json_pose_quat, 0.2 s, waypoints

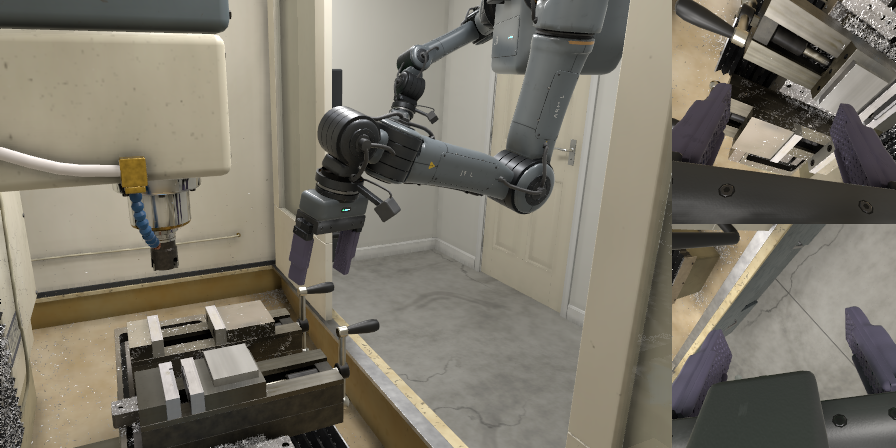R 301 -321 1231, 24 34 -91, -13 -92 -37, 94. L 420 398 1175, 20 -7 -98, 67 74 9, 80. Base. Camera 338 1148 1465, 7 -96 -28, -100 -8 0
{"right": {"position": [0.301, -0.321, 1.231], "rotation": [0.183, -0.973, 0.089, -0.107], "gripper": 0.094}, "left": {"position": [0.420, 0.398, 1.175], "rotation": [0.108, 0.361, 0.926, 0.005], "gripper": 0.080}, "base": [0.000, 0.000, 0.000]}

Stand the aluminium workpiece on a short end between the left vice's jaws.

{"left": {"position": [0.444, 0.437, 1.159], "rotation": [0.120, 0.399, 0.909, -0.018]}}
